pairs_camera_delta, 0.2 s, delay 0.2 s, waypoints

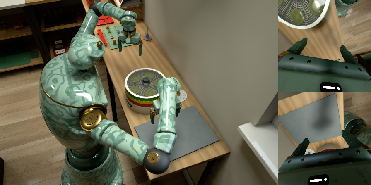R 118 116 1090, 0 66 75, -94 25 -22, 110. L -51 -238 1360, 0 66 75, -96 -22 19, 110. Base. Camera 1107, 0 -67 -75

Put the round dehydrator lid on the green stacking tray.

done
